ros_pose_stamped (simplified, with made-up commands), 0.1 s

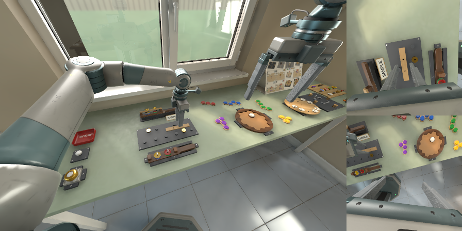R 501 -286 321, 0 0 -100, 0 -100 0, 128. L 613 16 61, 0 0 -100, -93 -36 0, 40. Camera 138 6 540, 73 7 -68, 9 -100 0
right_pose: {position: {x: 0.5005, y: -0.2863, z: 0.3210}, orientation: {x: -1.000, y: 0.000, z: 0.001, w: 0.000}}
right_gripper: {position: 0.1280}
left_pose: {position: {x: 0.6130, y: 0.0157, z: 0.0605}, orientation: {x: -0.826, y: 0.564, z: 0.002, w: 0.000}}
left_gripper: {position: 0.0400}

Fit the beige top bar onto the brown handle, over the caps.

right_pose: {position: {x: 0.5008, y: -0.2863, z: 0.3209}, orientation: {x: -1.000, y: 0.000, z: 0.001, w: 0.000}}
left_pose: {position: {x: 0.6134, y: 0.0157, z: 0.0564}, orientation: {x: -0.826, y: 0.564, z: -0.001, w: 0.000}}
